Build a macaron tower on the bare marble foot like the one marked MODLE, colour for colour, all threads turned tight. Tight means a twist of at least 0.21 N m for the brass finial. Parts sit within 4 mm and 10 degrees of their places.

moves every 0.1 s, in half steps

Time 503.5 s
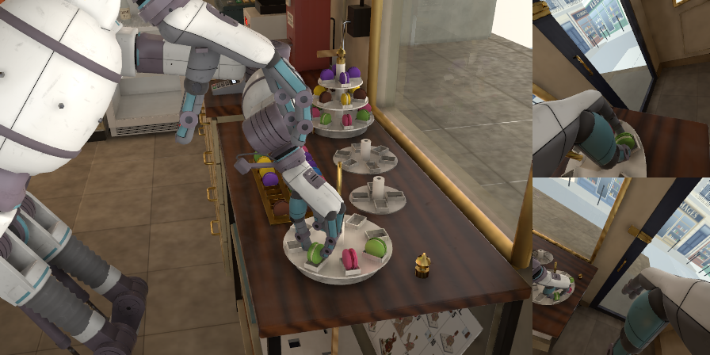C528 R491565403500600500600500502119t521486652i530630654m506630655e400596368 L522656463500600500416500555009t522463653i524423655m509445580e500600594

hold
L500506500
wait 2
Lt500497499i500503499
Lt500499500i500501500
Lt500501500i500499500
hold
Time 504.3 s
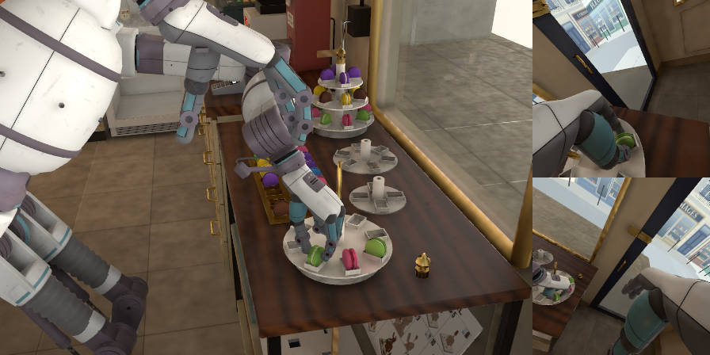C528 R491565404500600500600500502119t521486652i530630654m506630655e400596368 L522657463500600500416500555010t521464653i523422655m509445580e500601594

Lt500501500i500499500
Lt500501500i500499500
Lt500504500i499496500
Lt500503500
Lt500501500m500501503
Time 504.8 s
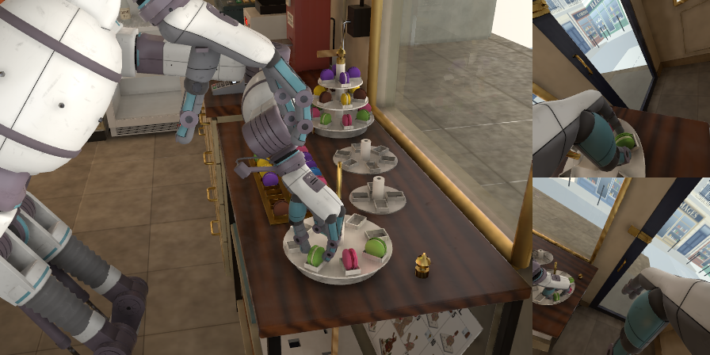C528 R491565404500600500600500502119t521486652i530630654m506630655e400596368 L522657463500600500416500555016t521467653i523418655m509445580e500601594

Lm500502505
L500484500m500500504
L500456500m500500508e504468501
L495430513500506500500e504454517
L485422533500516500500m500500506e503454544
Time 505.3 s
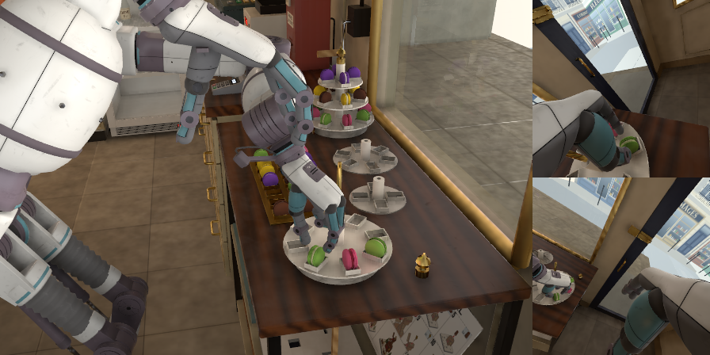C528 R491565403500600500600500502119t521486652i530630654m506630655e400596368 L521650464500600500417500556015t521467653i523417655m509446590e500596595

L474446567500528500500e496474584
L468484601500538500500e487494619
L473514627501540503500e476512649
L486528638501540503500e465518656
L503526638501536503500e455512652
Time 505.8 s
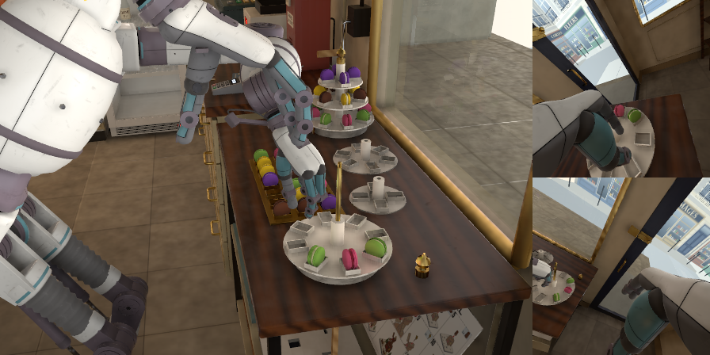C528 R491565404500600500600500502119t521486652i530630654m506630655e400597368 L515645489501600500437501578015t521467653i523417655m509446592e496594625

L517526637501534503500e448508643
L529522633500530504500e443508628
L538522632499528502500e440504618
L544522632499526502500
L546524633501524503500
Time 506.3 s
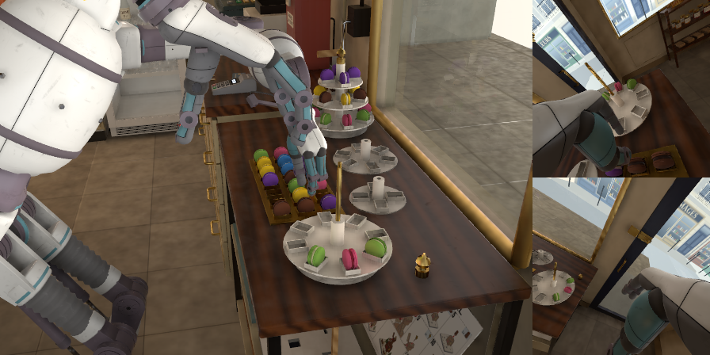C528 R491565404500600500600500502119t521486652i530630654m506630655e400597368 L522651522501600500460501592015t521467653i523417655m509446592e481596657

L545522628501524503500
L542522621501526503500e447510567
L533522605500524500500e454508553
L523518579500520500500
L513514550502514501500
